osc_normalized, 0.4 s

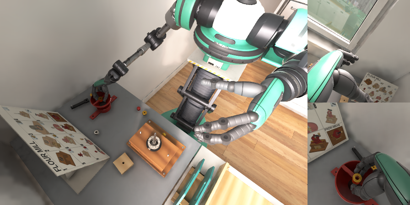R 490 -416 87, 38 15 -91, 35 -94 0, 26, tips 15 25 124, 24 66 125, 6 66 125, -10 40 66, -21 39 60. L 534 79 535, 33 -88 -35, -93 -37 4, 96, tips 15 12 123, 21 -106 124, 4 -106 125, -13 -107 122, -28 -104 102. Base. Camera 733 87 775, -48 -30 -82, -59 81 5

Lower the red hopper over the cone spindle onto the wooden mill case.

[0.000, 0.000, 0.000, 0.000, 0.000, 0.000, 0.63, 0.001, 0.023, 0.000, 0.000, -0.030, 0.001, 0.000, 0.003, 0.001, 0.000, 0.000, 0.000, 0.000, 0.000, 0.000, 0.000, 0.000, 0.000, 0.000, 0.000, 0.000, -1.00, 0.000, 0.000, 0.000, 0.000, 0.000, 0.000, 0.000, 0.000, 0.000, 0.000, 0.000, 0.000, 0.000, 0.000, 0.000, 0.000, 0.000, 0.000]
